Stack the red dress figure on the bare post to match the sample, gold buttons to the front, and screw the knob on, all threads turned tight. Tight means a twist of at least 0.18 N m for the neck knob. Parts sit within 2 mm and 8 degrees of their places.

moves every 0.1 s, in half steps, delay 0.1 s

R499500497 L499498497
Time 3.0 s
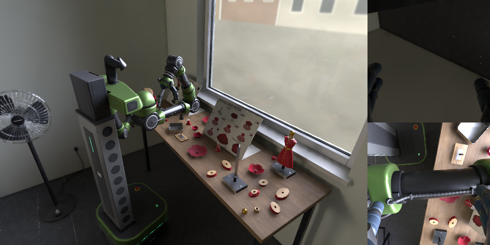C530 R472641566500600499570501572126t500425646i512574647m488574647e508664601 L358795743499588548430533437126t500575645i512426647m488426647e364745641

L485498489
L461498475
L454498470
hold
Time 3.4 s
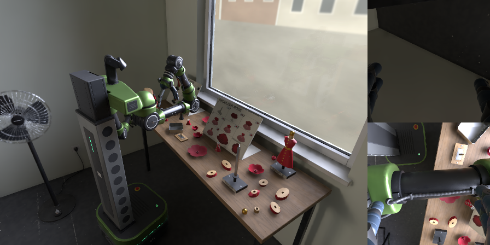C530 R472641566500600499570501572126t500425646i512574647m488574647e508664601 L354795741499588548430533437126t500575645i512426647m488426647e363745640

L487498490
hold
hold
hold
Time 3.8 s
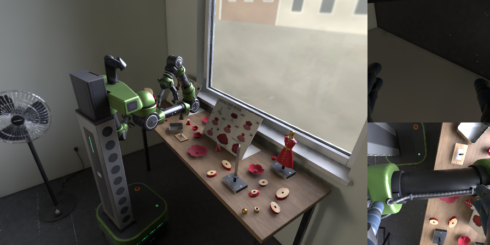C530 R472641566500600499570501572126t500425646i512574647m488574647e508664601 L352795739499588548430533437126t500575645i512426647m488426647e362746637

hold
hold
L499498497
L499496497
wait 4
R499496497 L498494499
R499488497e501492498 L498488499e500490500
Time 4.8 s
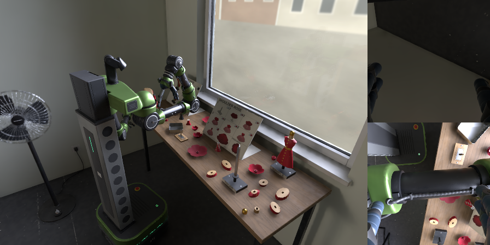C530 R472641566500600499570501572126t500425646i512574647m488574647e508664601 L351794739499588548430533437126t500575645i512426647m488426647e362746637

R499480497e501484498 L500480500e500480500
R500472496e501476498 L501472498e500470500
R500466496e501470498 L501464498e500464500
R500458496e500462500 L499456497e500456500
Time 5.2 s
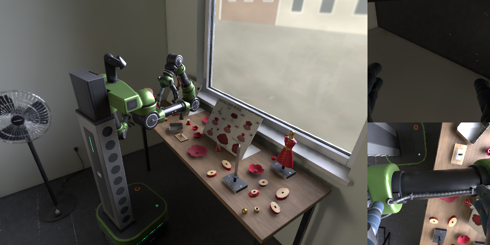C530 R472638566500600499570501572126t500425646i512574647m488574647e508662601 L351792739499588548430533437126t500575645i512426647m488426647e362743637

R501450498e500454500 L499448497e499450502
R499442497e500446500 L499442497e499446502
R499436497e500438500 L501434498e501446503
R499438497e500440500 L500436500e501446503
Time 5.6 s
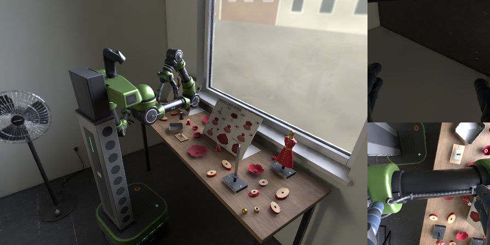C530 R472630566500600499570501572126t500425646i512574647m488574647e508654601 L351783739499588548430533437126t500575645i512426647m488426647e362735637

R499440497e500444500 L500438500e501446503
R499446497e500448500 L500444500e499446502
R499446497e500450500 L501446498e500446500
R499444497e500448500 L499444497e500446500
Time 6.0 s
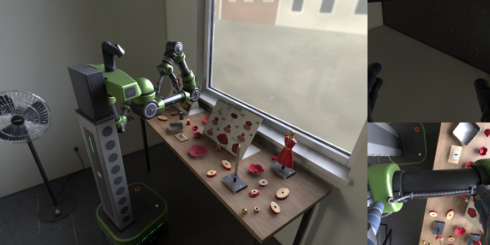C530 R472620566500600499570501572126t500425646i512574647m488574647e508643601 L351773739499588548430533437126t500575645i512426647m488426647e362726637

R500446496e500450500 L499446497e500446500
R500446496e501450498 L499444497e499446502
R500446496e501450498 L501444498e501446503
R501446498e500450500 L501444498e501446503
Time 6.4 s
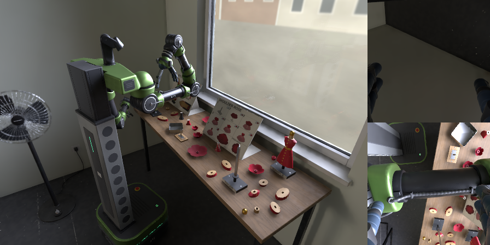C530 R472611566500600499570501572126t500425646i512574647m488574647e508634601 L351764739499588548430533437126t500575645i512426647m488426647e362717637

R501448498e500452500 L500446500e501446503
R499446497e500450500 L498444499e499446502
R499448497e500450500 L498446499e499446502
R499448497e500450500 L499446497e500446500
